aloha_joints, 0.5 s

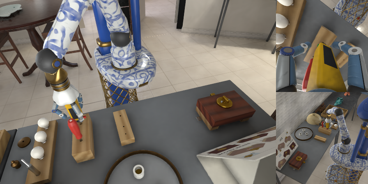R joints 35 26 -19 104 10 52 -136, 348 -345 141, -1 0 -100, 21 98 0, 66, tips 0 -41 147, 36 20 146, -36 20 146. Torso joints 517. Base. Camera 868 -291 649, -67 30 -68, 46 89 -5
[0.605, 0.459, -0.335, 1.807, 0.170, 0.912, -2.374, 0.47, 0.000, -0.041, 0.147, 0.036, 0.020, 0.146, -0.036, 0.020, 0.146, 0.517, 0.000, 0.000, 0.000]

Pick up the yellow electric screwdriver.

[0.605, 0.459, -0.335, 1.808, 0.170, 0.909, -2.375, 0.39, 0.000, -0.035, 0.147, 0.032, 0.018, 0.146, -0.032, 0.018, 0.146, 0.517, 0.000, 0.000, 0.000]
